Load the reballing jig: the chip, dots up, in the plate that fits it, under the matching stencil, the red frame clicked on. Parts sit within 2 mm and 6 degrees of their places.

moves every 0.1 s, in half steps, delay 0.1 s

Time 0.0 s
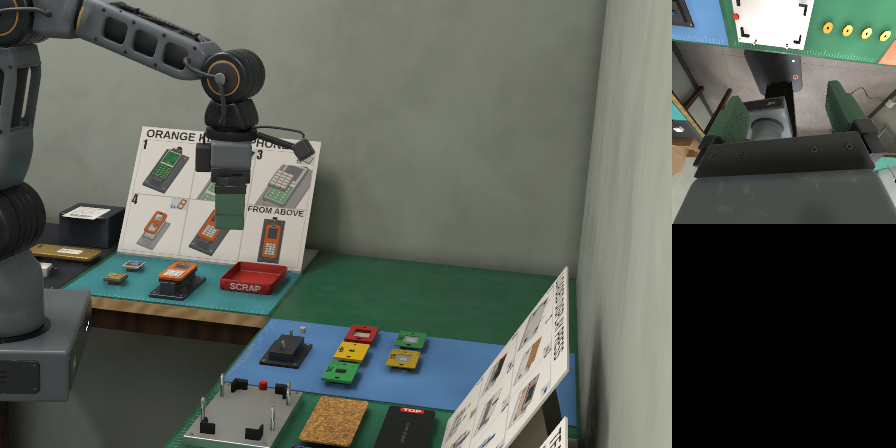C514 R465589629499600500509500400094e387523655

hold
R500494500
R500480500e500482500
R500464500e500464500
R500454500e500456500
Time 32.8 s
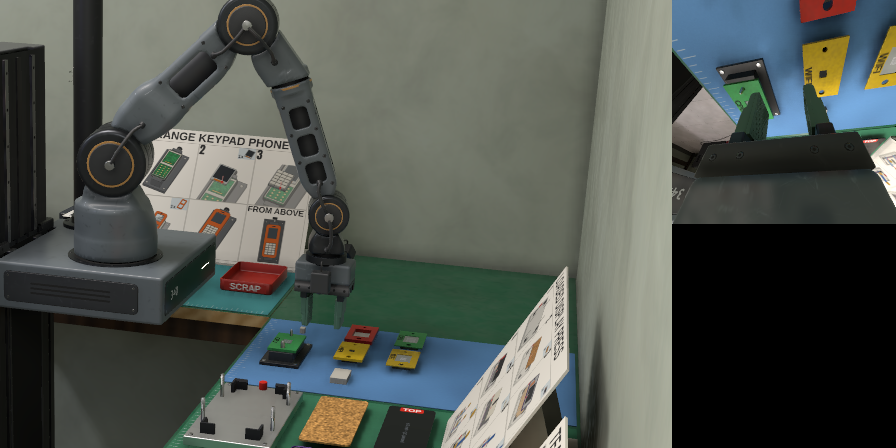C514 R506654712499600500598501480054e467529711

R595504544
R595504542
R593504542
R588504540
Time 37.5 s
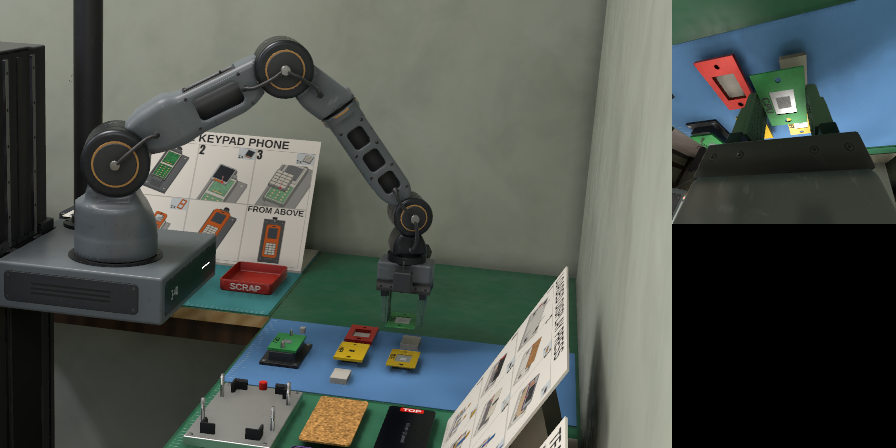C514 R534656725500600500598500480050e478543718

R401502467
R401506467
R403506468
R405504468
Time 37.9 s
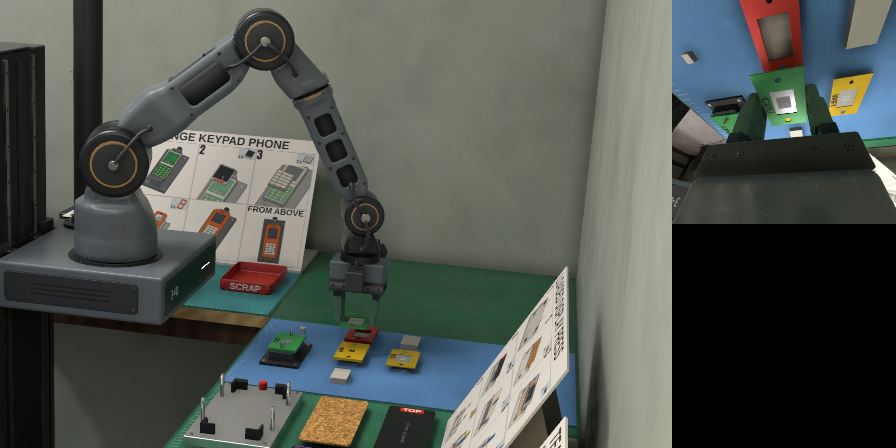C514 R513656718500600500598500480050e470532715

R410504472
R424504475
R437504480
R456502486
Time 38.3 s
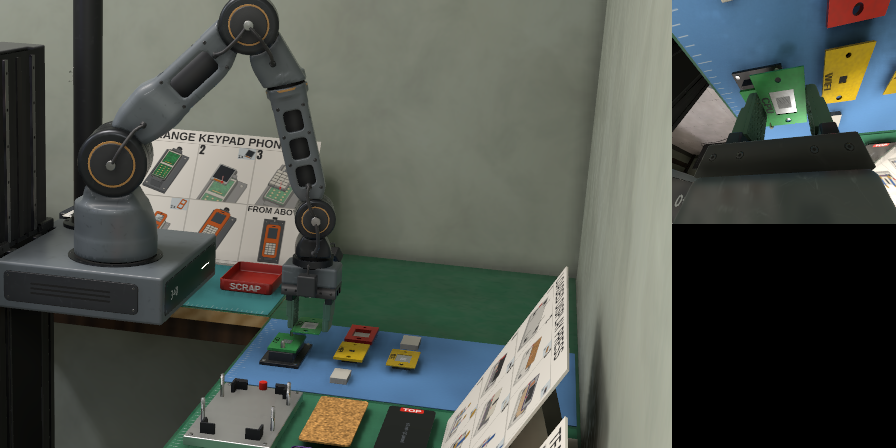C514 R492656711500600500598500480050e464526711

R471502492
R487502495
hold
hold
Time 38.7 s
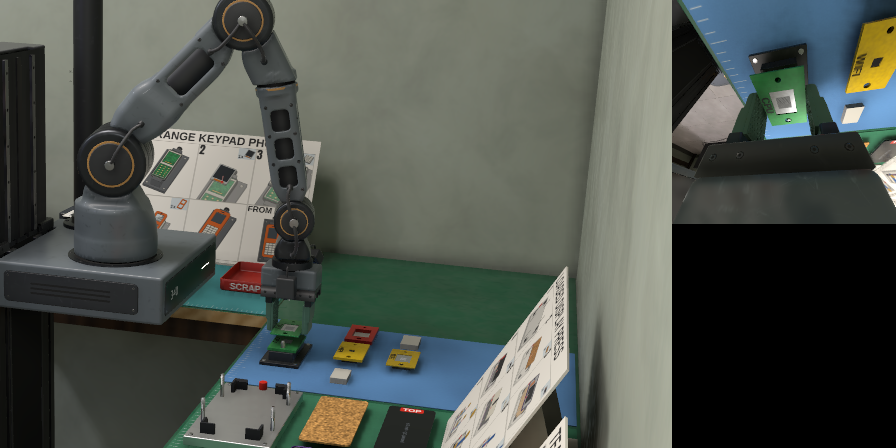C514 R486657710499600500598501480050e463525710

R500498500
hold
hold
hold
R499502491
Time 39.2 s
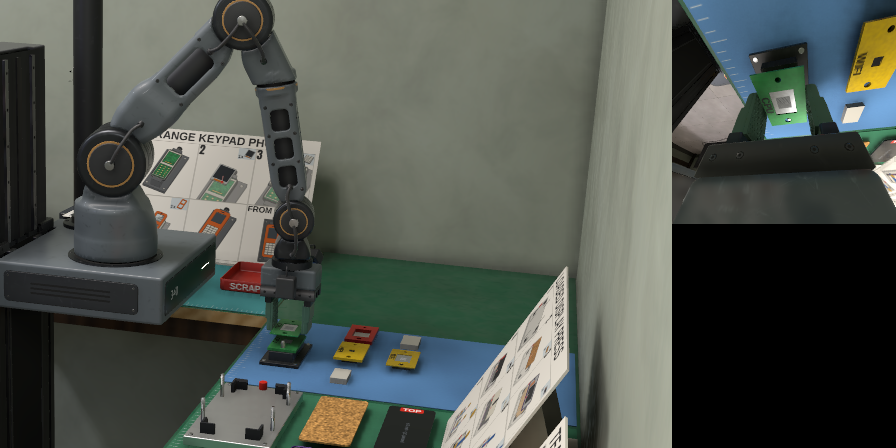C514 R486657710499600500598501480050e463525710

R496504482
R495508483
R499510491
R501512496
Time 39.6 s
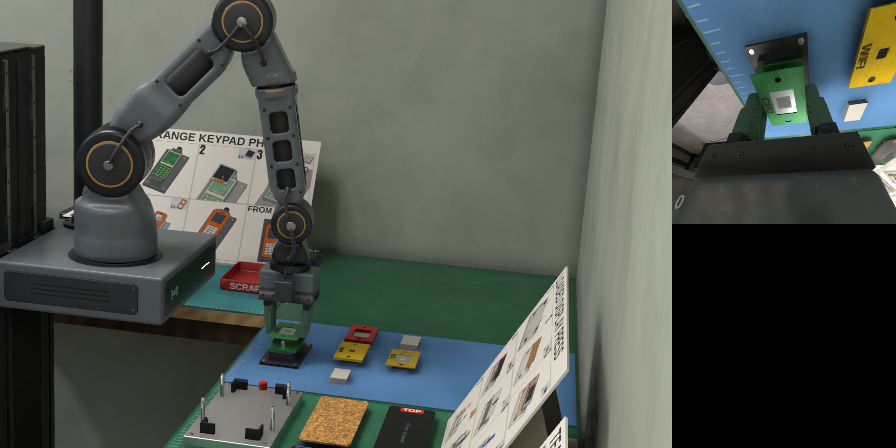C514 R485658707499600500598501480050e464526708

R501512498
R500510500
R500508500
R500506500
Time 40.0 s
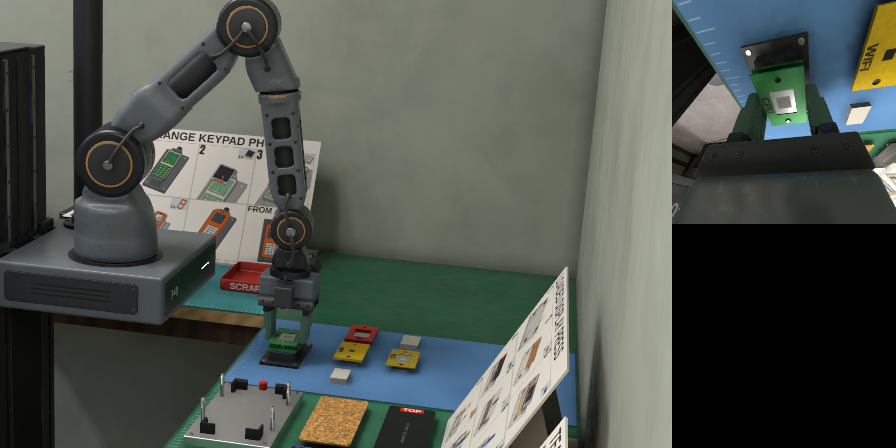C514 R485660707499600500598501480050e466527708

R500504500
hold
hold
R500500500
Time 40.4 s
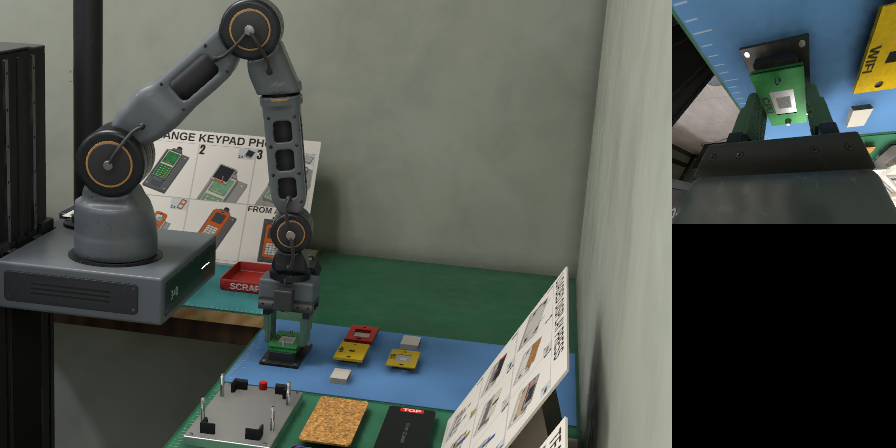C514 R485661707499600500598501480050e467528708

hold
R500500500500500500510
R500500500500500500509
hold
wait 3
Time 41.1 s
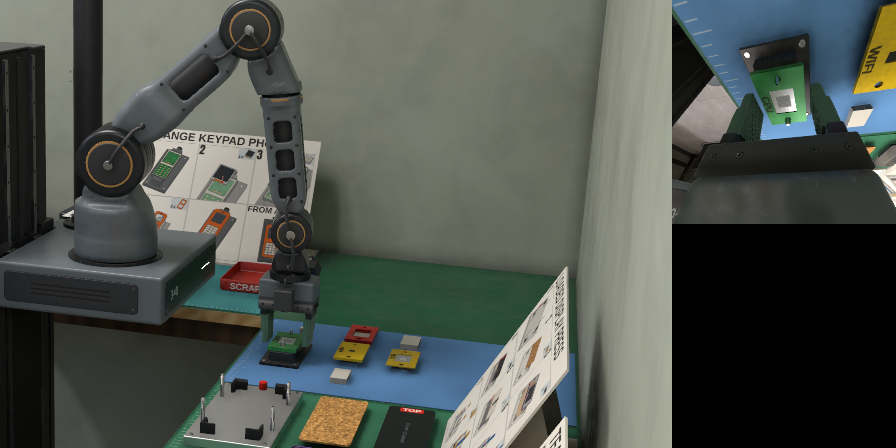C514 R485661707499600500598501480059e467528708

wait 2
R500484500
R501468503
R518464515
R539472529
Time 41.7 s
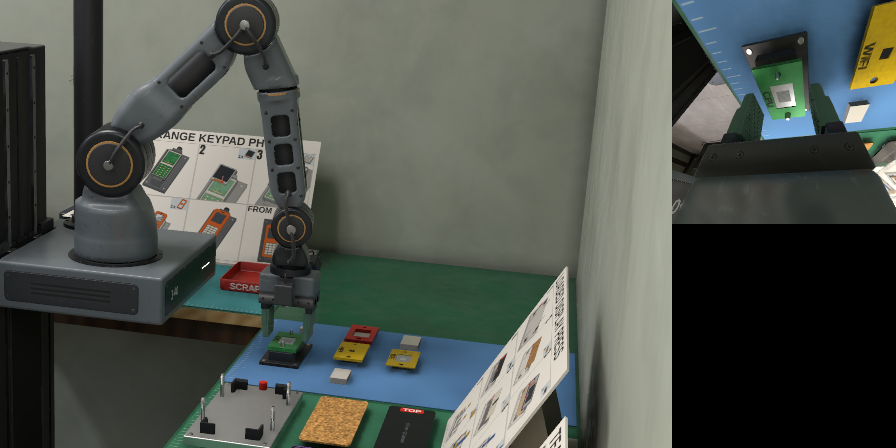C514 R486658707499600500598500480059e464526708

R557486543
R568496554
R573502558
R573506558
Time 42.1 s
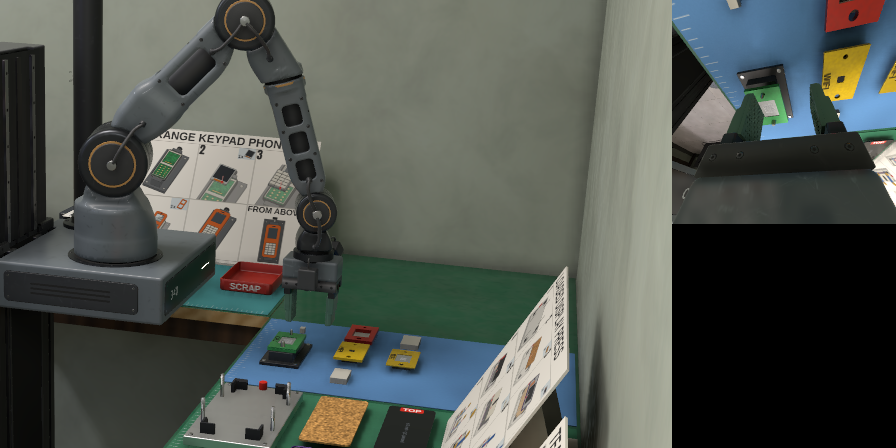C514 R499654717499600500598501480059e465527716

R568506554
R562508547
R552512540
R540516531
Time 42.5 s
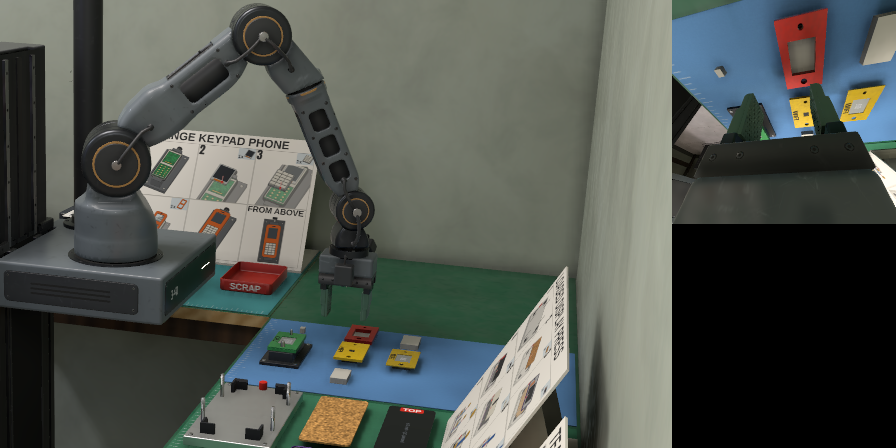C514 R514656728499600500598501480059e471534721

R526518518
R512518508
hold
R500502500
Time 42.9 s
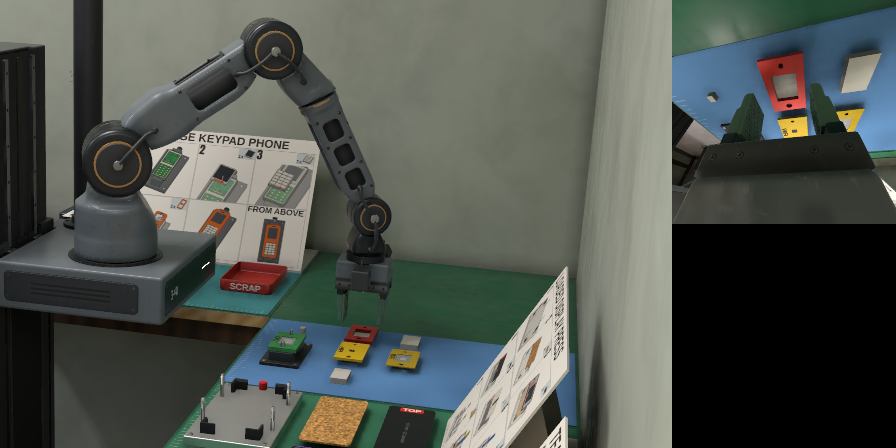C514 R518660732499600500598501480059e474538723

hold
hold
R500500500
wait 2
R503516499
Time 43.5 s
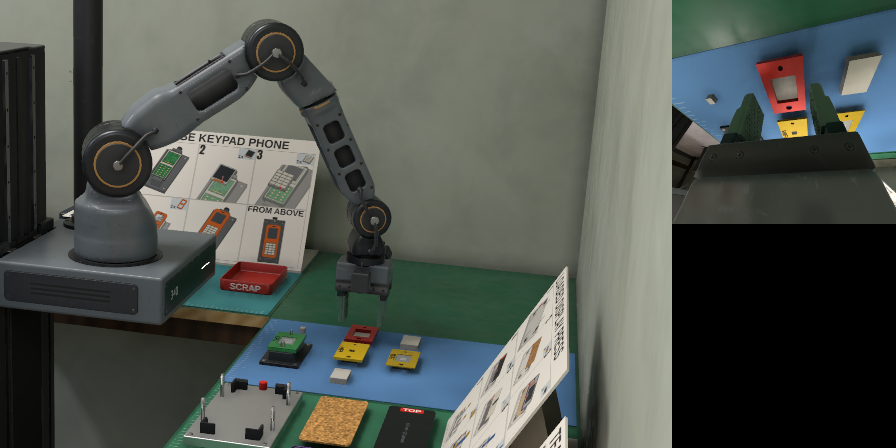C514 R518660732499600500598501480059e474538723

R503530497
R501530498
R500522500
R500514500
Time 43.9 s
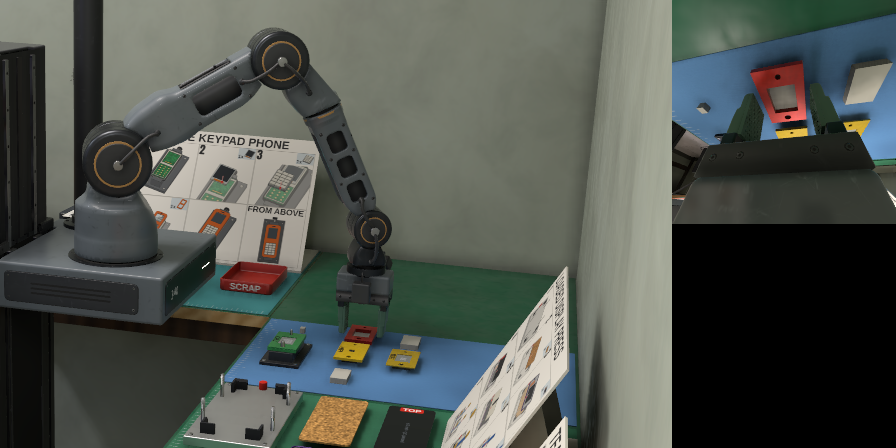C514 R519665731499600500598501480059e476541723

hold
hold
R498500499500500500481
R500500500
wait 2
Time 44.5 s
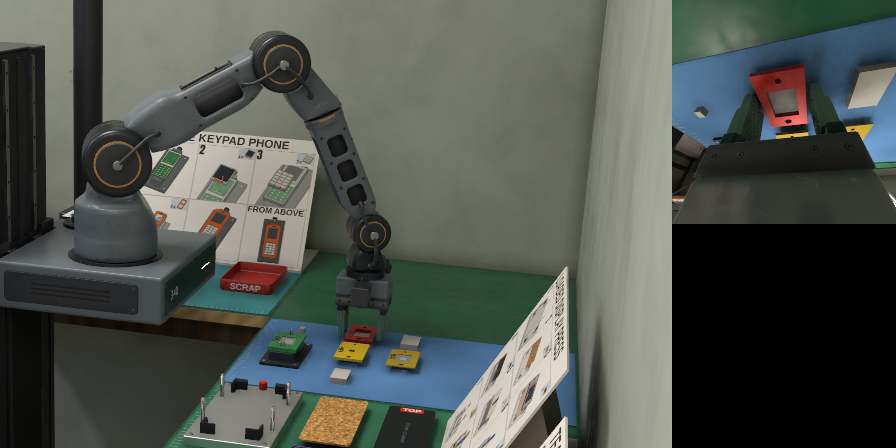C514 R519666731499600500598501480059e477543723

hold
hold
hold
hold
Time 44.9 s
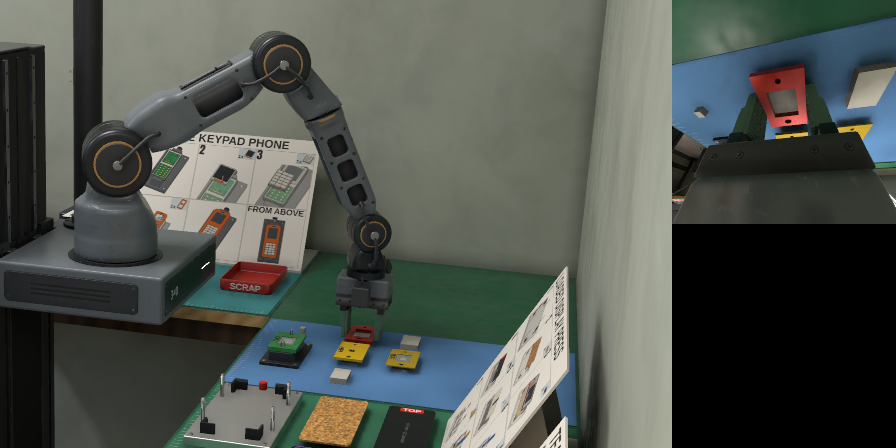C514 R519666731499600500598501480049e477543723

R500488500
R498472499
R493458495
R483452488
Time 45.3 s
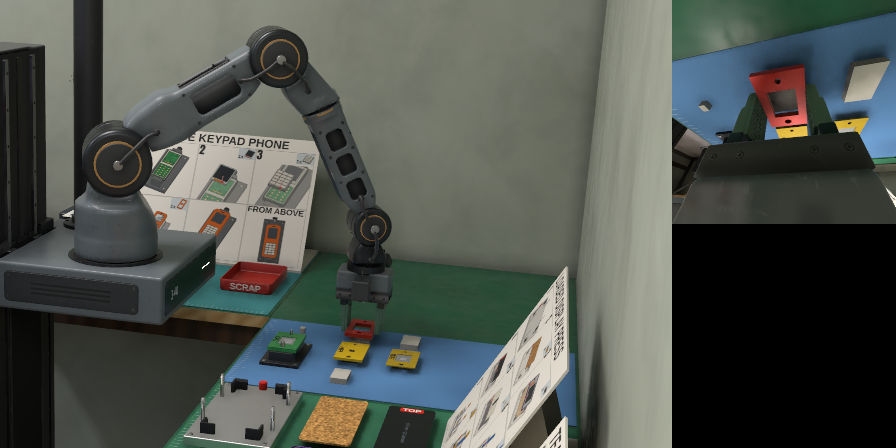C514 R518661731499600500598501480049e474539723

R461458473
R438472459
R427488449
R423500447
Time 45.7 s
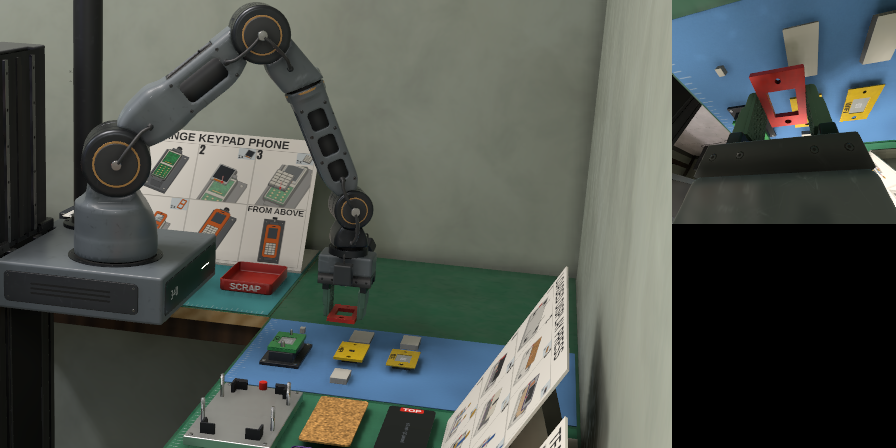C514 R508654725500600500598500480049e469531719

R424506450500500500500
R431506454
R442504460
R454504469
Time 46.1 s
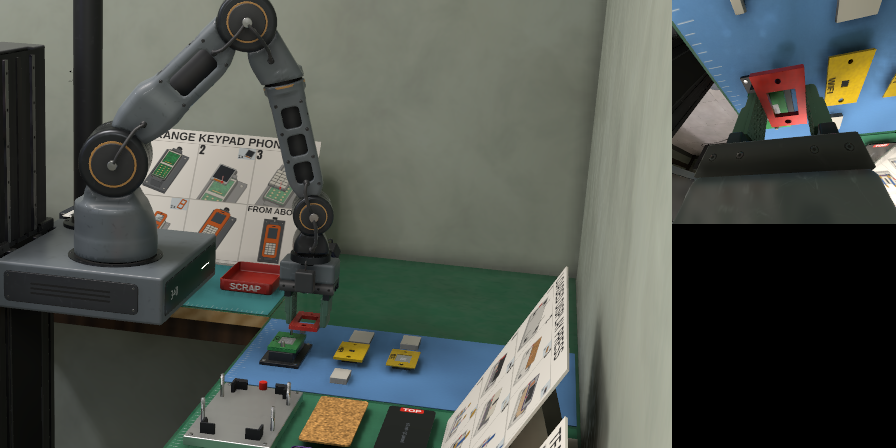C514 R492655714500600500598500480049e464526713

R468502478
R478502484
R488502492
hold
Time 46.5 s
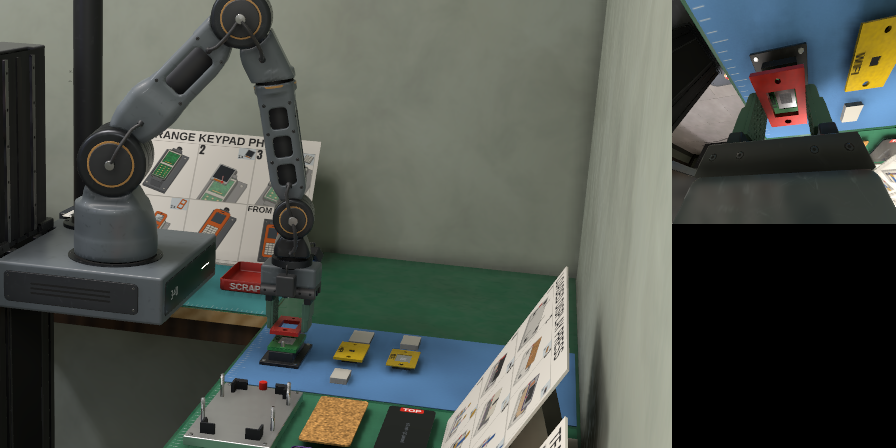C514 R486656710500600500598500480049e462524710

hold
hold
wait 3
R499502491
R498504482
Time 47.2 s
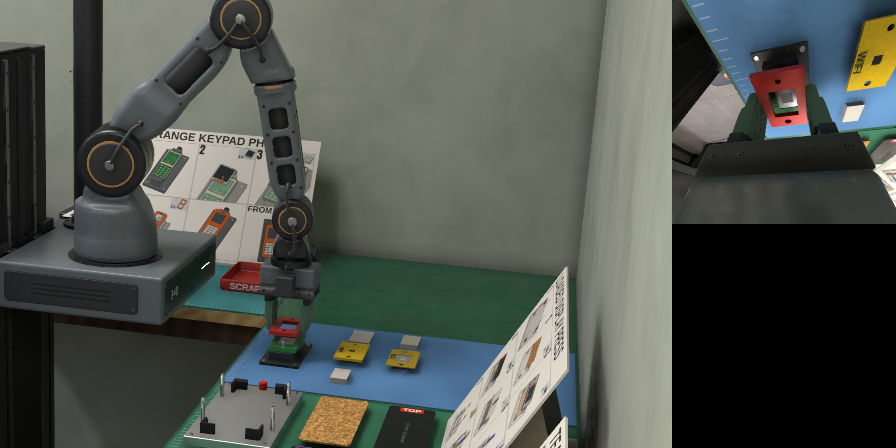C514 R486656709500600500598500480049e463524710

R499506485
R501508492
R501512496
R501512498
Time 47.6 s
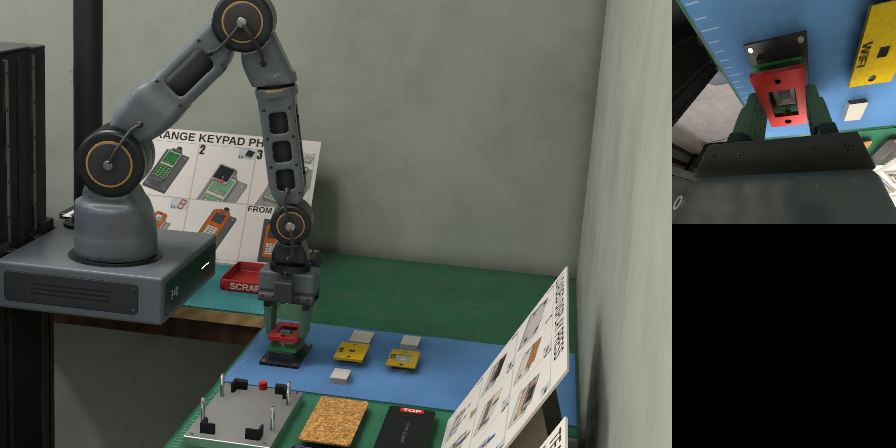C514 R485658707500600500598500480049e464525708

R500508500
R500506500
R500508500
R500510500
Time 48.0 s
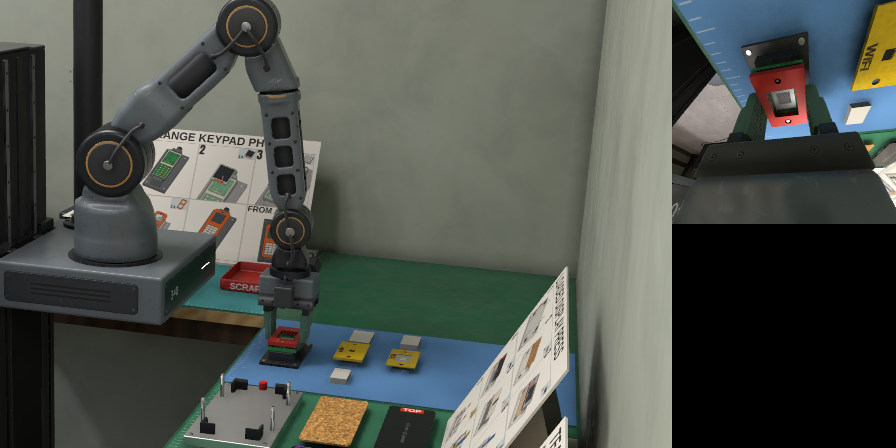C514 R485660707500600500598500480049e465527708

R500512500
R500514500
R500514500
hold
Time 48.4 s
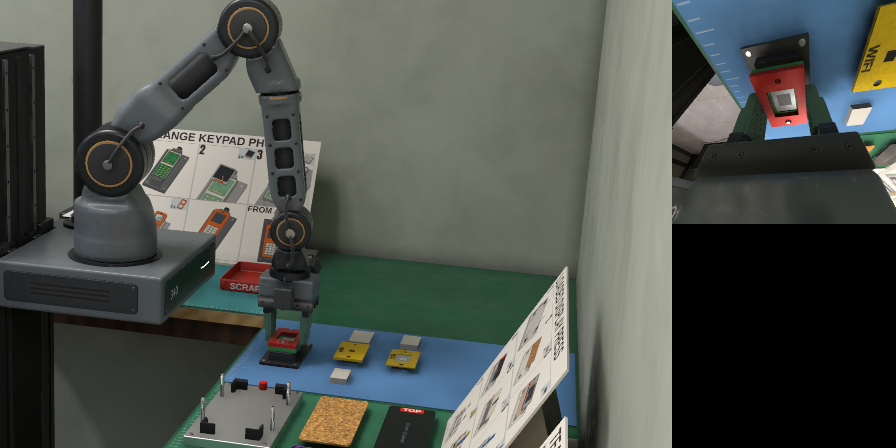C514 R485660707500600500598500480049e466528708

R500508500
R500502500
R500498500
R500496500
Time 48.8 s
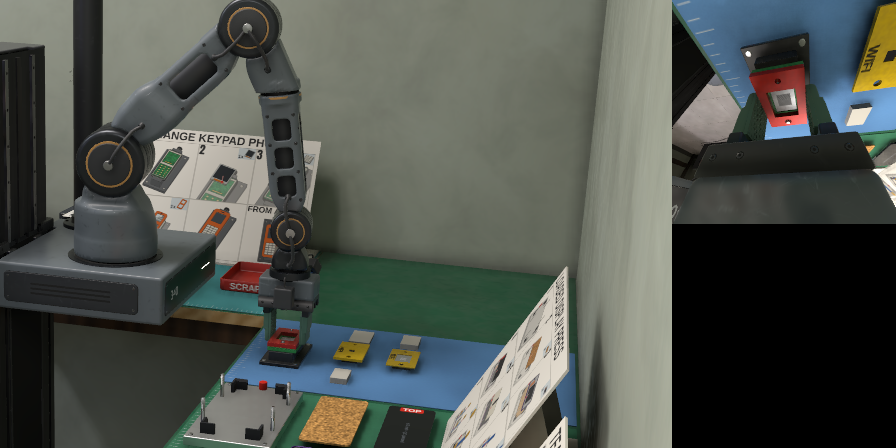C514 R485660707500600500598500480049e466528708

hold
R500494500
hold
hold
R500498500500500500510
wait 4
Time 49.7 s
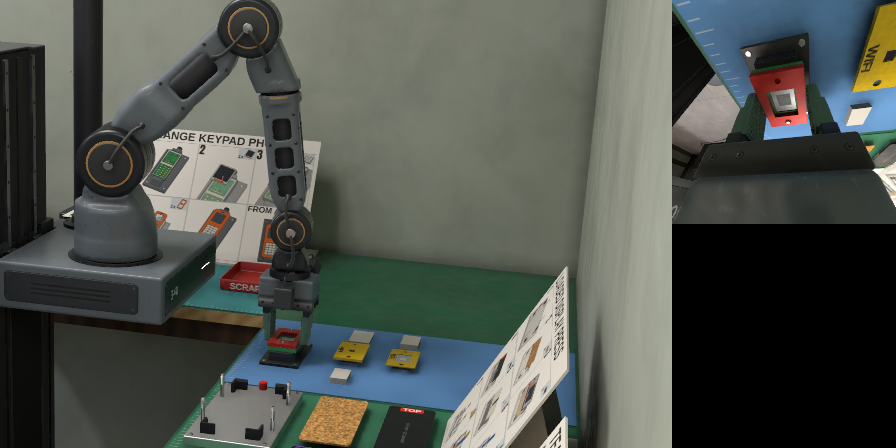C514 R485660707500600500598500480056e466527708

R500502500
hold
hold
hold
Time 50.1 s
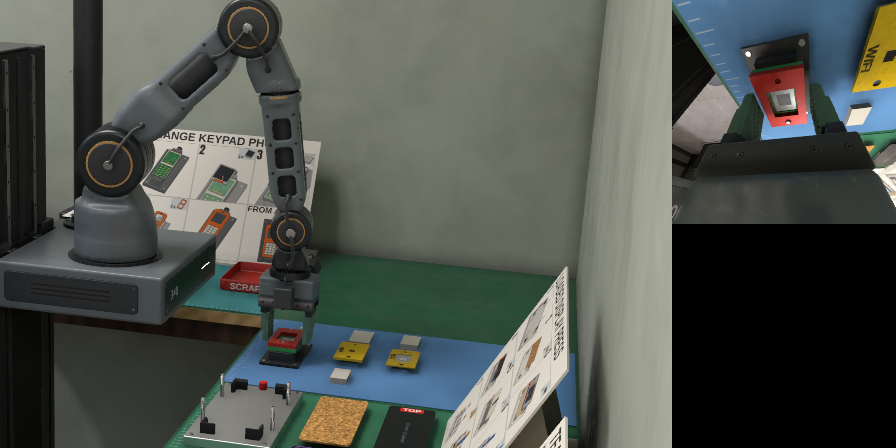C514 R485660707500600500598500480059e466528708

R498480499500500500509
R498456499500500500521
R500434500
R500424500
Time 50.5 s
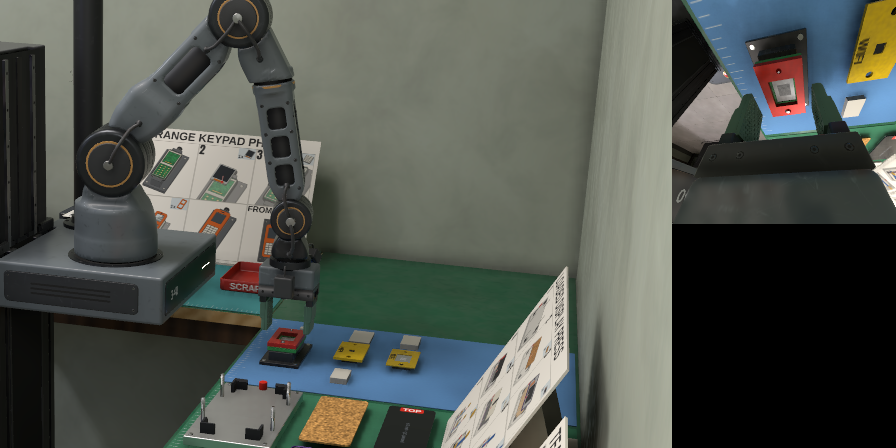C514 R485654707500600500598500480067e462524708

R500426500
R500436500
R500450500
R500466500
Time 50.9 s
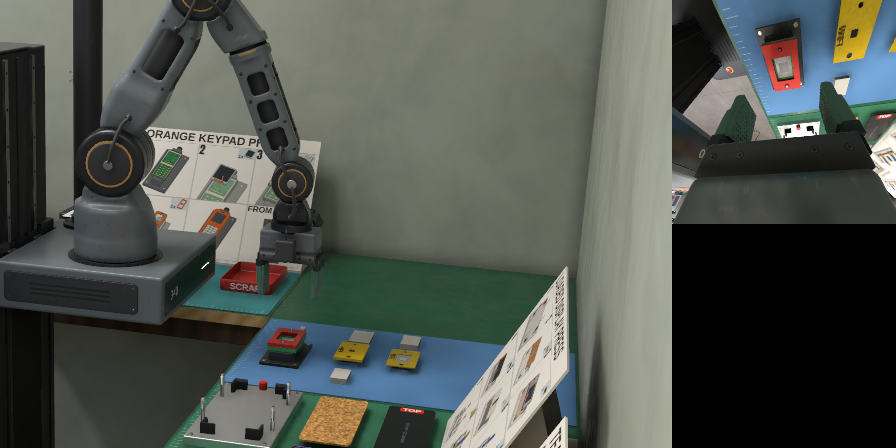C514 R485638707500600500598500480080e447514709

R500482500
hold
hold
hold
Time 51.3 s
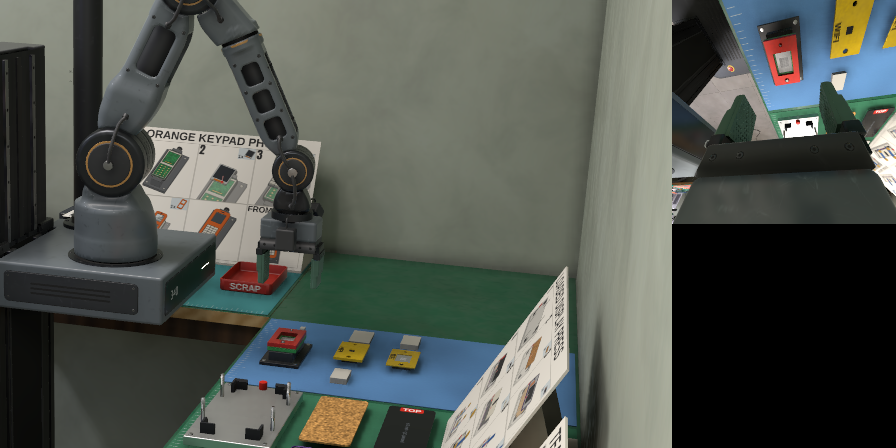C514 R485635707500600500598500480080e442512709

hold
hold
hold
hold
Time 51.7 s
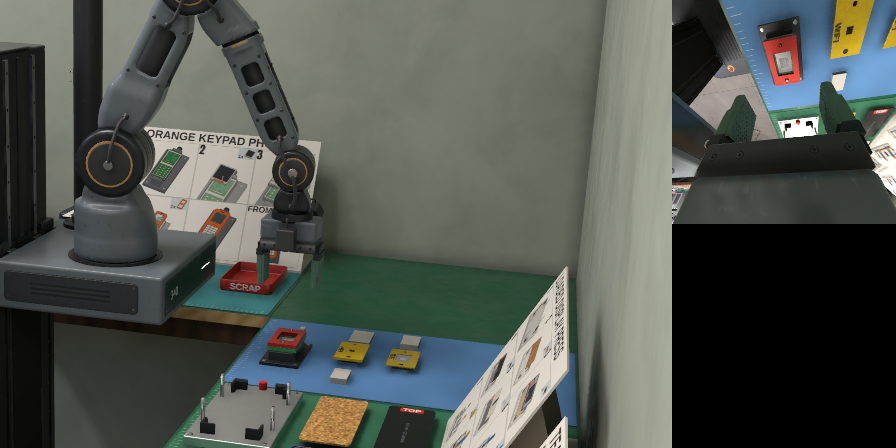C514 R485635707500600500598500480080e442512709

hold
hold
hold
hold
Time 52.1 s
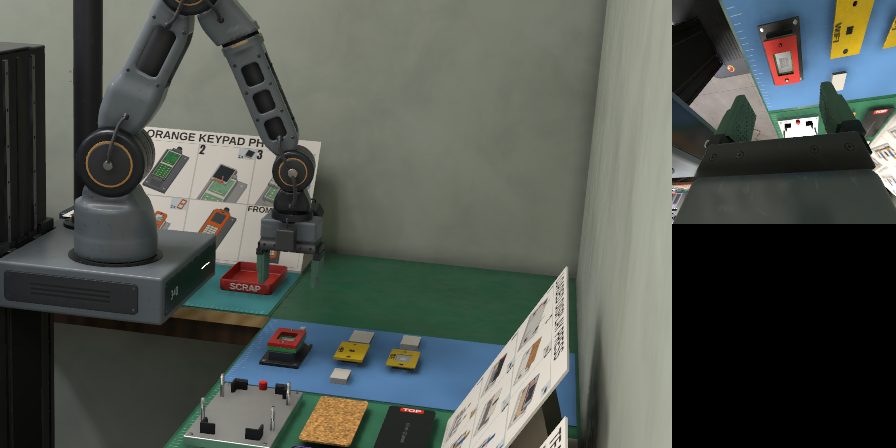C514 R485635707500600500598500480080e442512709

done
